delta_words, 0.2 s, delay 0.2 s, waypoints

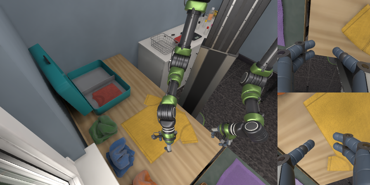R 172 808 300, 1 100 0, -24 0 97, 37, tips 0 -27 145, 12 26 147, -12 26 147. L 488 808 327, 0 100 0, -69 0 72, 35, tips 0 27 146, 12 -25 146, -12 -25 146. Base. Camera 942, 3 77 64, 100 -3 0

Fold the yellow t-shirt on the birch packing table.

R right 2 near 1 tipaway 0 open 1t500500500i500500500m500500500 L right 2 near 1 tipaway 0 open 1t500500500i500500500m500500500 B509453536
